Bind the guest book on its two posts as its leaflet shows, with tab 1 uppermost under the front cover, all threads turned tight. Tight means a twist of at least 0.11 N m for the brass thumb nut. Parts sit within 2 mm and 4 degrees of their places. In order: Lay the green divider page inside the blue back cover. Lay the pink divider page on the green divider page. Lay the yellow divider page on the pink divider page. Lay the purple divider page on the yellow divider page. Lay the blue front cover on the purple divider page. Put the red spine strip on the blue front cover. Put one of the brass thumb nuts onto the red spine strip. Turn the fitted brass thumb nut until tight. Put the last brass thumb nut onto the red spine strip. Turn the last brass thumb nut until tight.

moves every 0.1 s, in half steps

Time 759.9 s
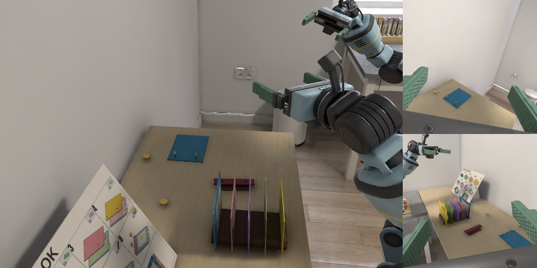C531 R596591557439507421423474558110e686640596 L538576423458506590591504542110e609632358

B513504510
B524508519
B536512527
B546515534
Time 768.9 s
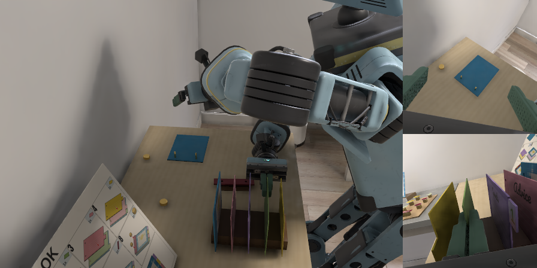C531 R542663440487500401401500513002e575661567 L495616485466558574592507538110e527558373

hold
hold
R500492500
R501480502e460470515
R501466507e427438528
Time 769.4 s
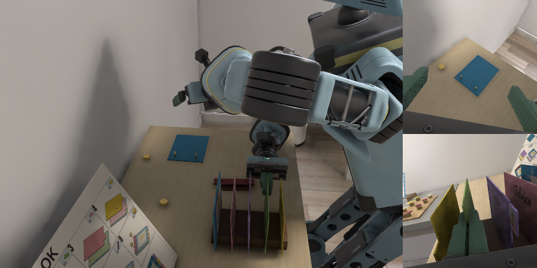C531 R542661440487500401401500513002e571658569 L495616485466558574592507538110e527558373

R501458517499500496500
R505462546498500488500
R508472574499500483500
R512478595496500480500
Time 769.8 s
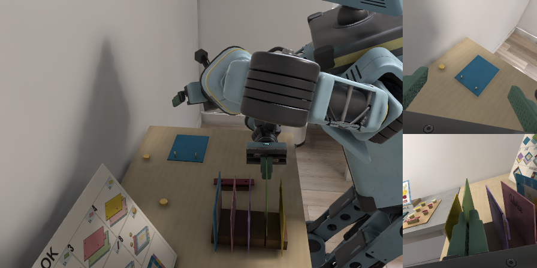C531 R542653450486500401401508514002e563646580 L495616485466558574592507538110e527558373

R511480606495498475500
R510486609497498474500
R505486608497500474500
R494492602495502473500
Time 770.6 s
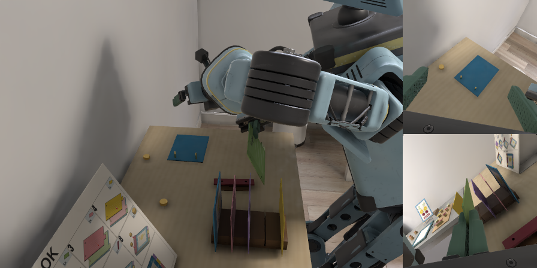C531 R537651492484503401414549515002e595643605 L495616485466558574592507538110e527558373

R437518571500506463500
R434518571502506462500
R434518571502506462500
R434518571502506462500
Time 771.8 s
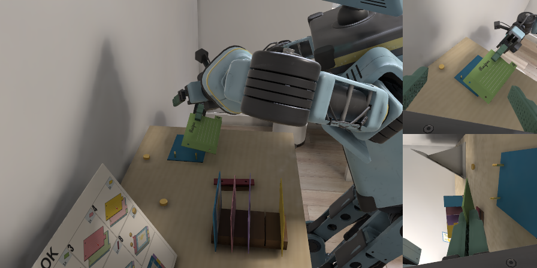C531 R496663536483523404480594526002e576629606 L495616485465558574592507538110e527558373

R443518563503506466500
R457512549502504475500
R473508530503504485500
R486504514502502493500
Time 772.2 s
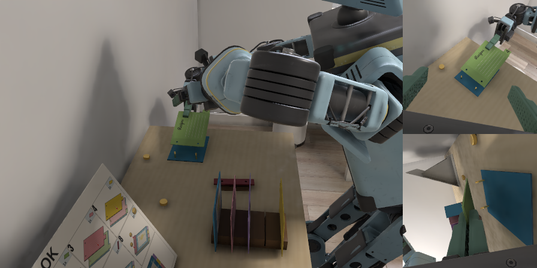C531 R485666548485529405504596529002e567627601 L495616485466558574592507538110e527558373

R497502503
hold
R500500500500502500500
hold
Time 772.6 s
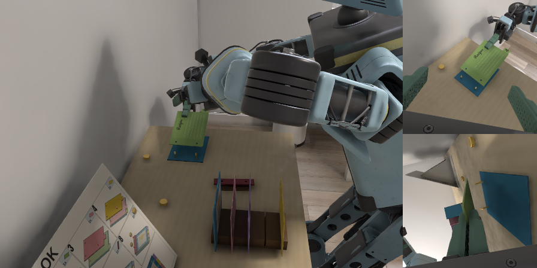C531 R484666549485529406505596529002e566627601 L495616485466558574592507538110e527558373

hold
R500502497
R499506493
R497510484498498501500
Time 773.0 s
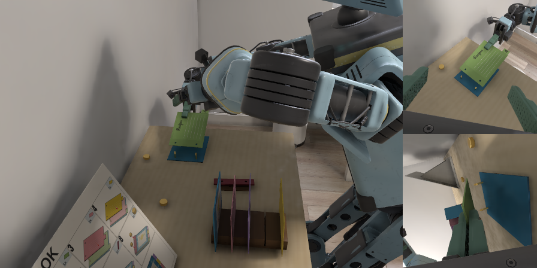C531 R484667548485529406505596529002e566627601 L495616485466558574592507538110e527558373

R496514477
R496516477
R498516478
R498518488
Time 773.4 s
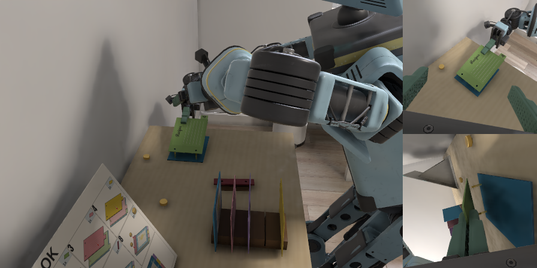C531 R484670543486529405504596528002e565629598 L495616485466558574592507538110e527558373

R499518496
R499516498
R500518500
R500514500
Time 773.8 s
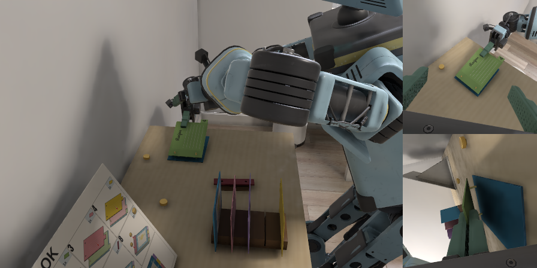C531 R484673543486528405504596528002e564631596 L495616485466558574592507538110e527558373

R500508500
hold
R500500500
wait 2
R500500500500500500519
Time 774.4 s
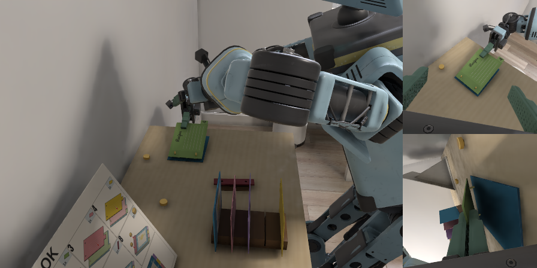C531 R484675543486529405504596528002e564631596 L495616485466558574592507538110e527558373

hold
hold
hold
R500500503500500500540
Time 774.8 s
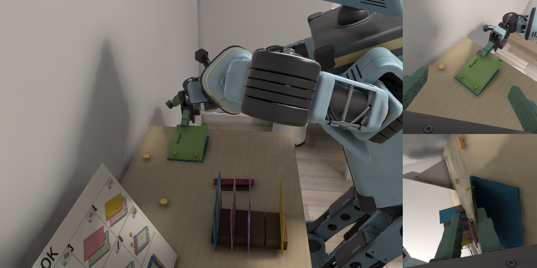C531 R484675543486529405504596528027e564631596 L495616485466558574592507538110e527558373

R501500507500500500540
R503498516500500500532
R505498527
R505500537
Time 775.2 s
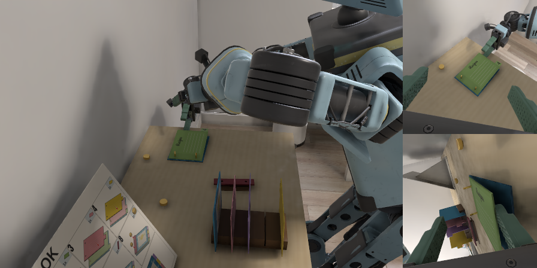C531 R484674547486529405504596528067e564631596 L495616485466558574592507538110e527558373

R507500539
R507494536501498502500
R506486532501498504500
R503466519503496513500
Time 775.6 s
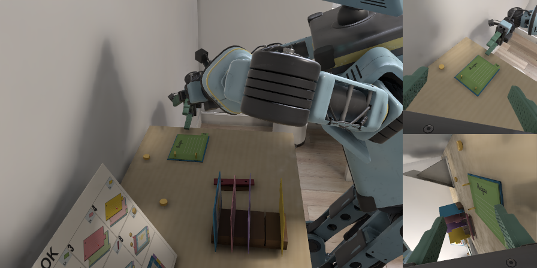C531 R485672555486529405502596529067e565629598 L495616485466558574592507538110e527558373

R502438499504492523500
R503424482506492532460e521470534 L500500500
R507432465504492536500e527476532
R517452449502492537500
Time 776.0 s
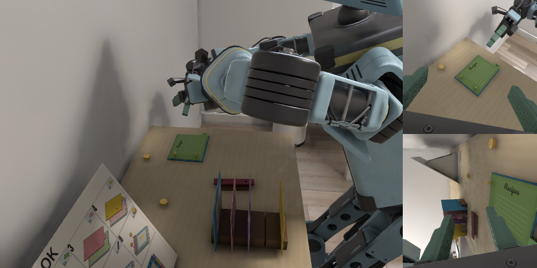C531 R486658549485528405477592531037e569624604 L495616485466558574592507538110e527558373

R527476433501492536500
R531490422500494537500
R534500416498494535500
R536504415497494537500
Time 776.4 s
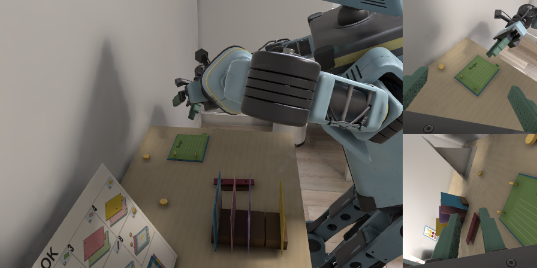C531 R494656532482523404451582529027e576628607 L495616486466558574592507538110e527558373

R536504415498494538500
R536502415500494537500
R537502414500494537500
R537504414498494535500
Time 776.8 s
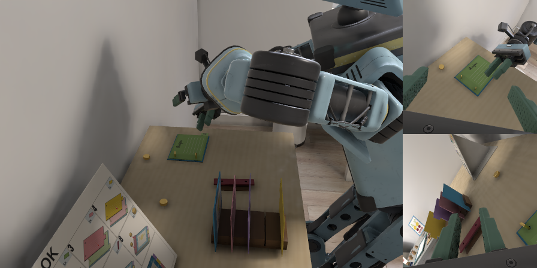C531 R502656514481517403429565525027e579635604 L495616486466558574592507538110e527558373

R537504417498494535500
R536502415498494538500
R537502414498494538500
R539502415498494535500e497534469
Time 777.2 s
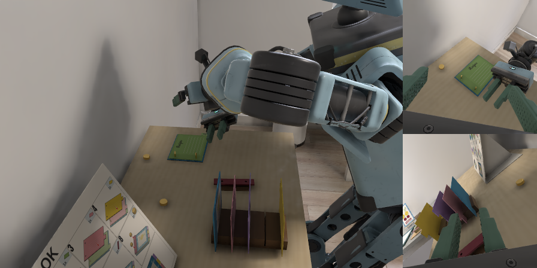C531 R511657495481510402412543521027e581644598 L495616486466558574592507538110e527558373

R537504417498494535500
R537504417500494537500
R537504414500494537500
R537504414498494535500
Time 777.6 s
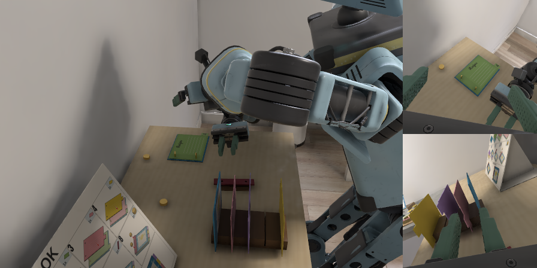C531 R519657477484503401403518516027e580651589 L495616486466558574592507538110e527558373

R537506417499494533500
R528512424499494527500
R514522433500496518500
R503524448
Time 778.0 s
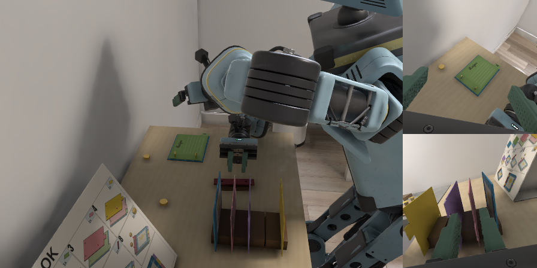C531 R524661461487500401401500513027e579659578 L495616486466558574592507538110e527558373

R499520464
R497512481500500500500
R499506493
hold
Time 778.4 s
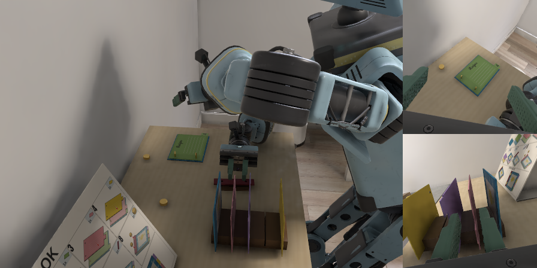C531 R524663457487500401401500513027e578661573 L495616486466558574592507538110e527558373

hold
R499500493
R496500483
R494500468
R492500457
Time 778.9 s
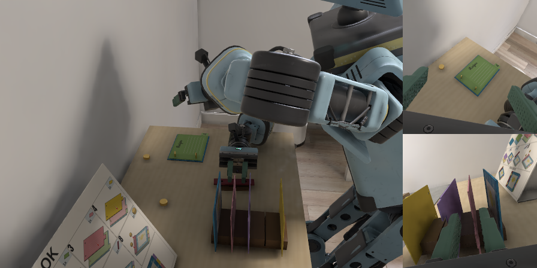C531 R523663454487500401401500513027e576661570 L495616486466558574592507538110e527558373

R492500450
R493500451
R495500463
R496500477
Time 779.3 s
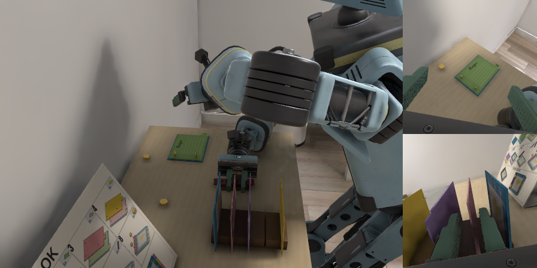C531 R522663444487500401401500513027e572662562 L495616485466558574592507538110e527558373

hold
R500500497
R500500500500502500474
hold
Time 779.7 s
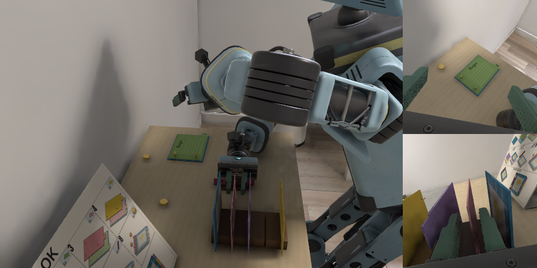C531 R522663442487500401401500513026e572662561 L495616486466558574592507538110e527558373

hold
hold
hold
hold
R500492500
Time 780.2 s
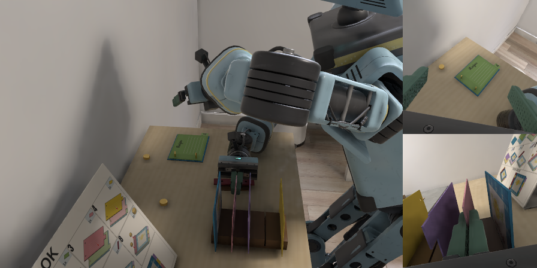C531 R522663442486500401401500514002e572662561 L495616486466558574592507538110e527558373

R500482503
R501468507
R501458517500500497500
R505462546499500490500
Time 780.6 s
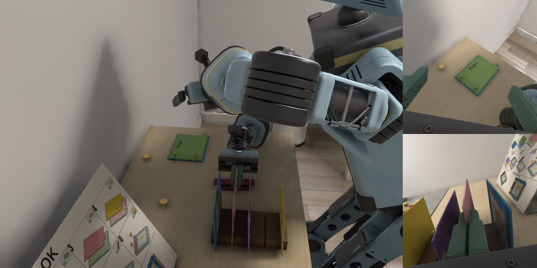C531 R522657444486500401401501514002e568658566 L495616485466558574592507538110e527558373

R506470576497500484500e509472573
R510478596496498477500
R511482606495498475500
R508486609495500475500
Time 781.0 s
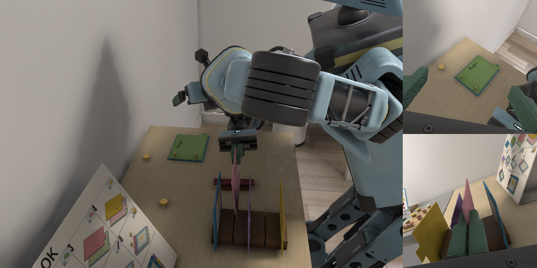C531 R523652461487500401402514513002e573652583 L495616486466558574592507538110e527558373

R506488607497500474500
R498490601497500471500
R489498593497502469500
R479506583499504467500
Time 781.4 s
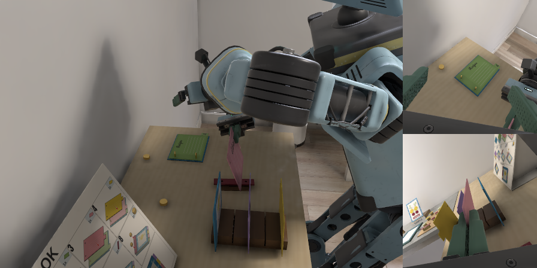C531 R523650486486502401408537513002e583647597 L495616486466558574592507538110e527558373

R469510578500506466500
R461514575500506463500
R457518570500506463500
R456520569502506462500
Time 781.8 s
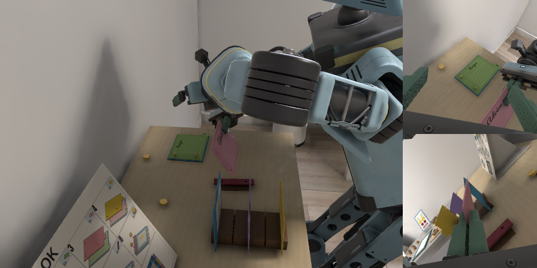C531 R515653502483507402422561518002e585641603 L495616485466558574592507538110e527558373

R457520567502506462500
R456520569502506462500
R457520567502506462500
R456518569502506462500e479468510
